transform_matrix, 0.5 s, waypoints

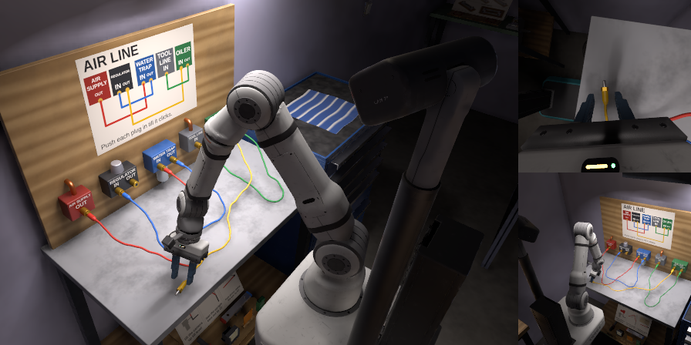R 417 183 45, -8 34 -94, 97 22 0, 38. Base. Camera -149 662 975, 45 -65 -61, -80 -60 5
matrix: -0.210 0.974 -0.079 0.417 0.914 0.224 0.338 0.183 0.347 -0.001 -0.938 0.045; gripper: 0.038
base: 0.000 0.000 0.000

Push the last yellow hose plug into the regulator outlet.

matrix: -0.199 0.977 -0.074 0.417 0.917 0.212 0.338 0.183 0.346 -0.001 -0.938 0.014
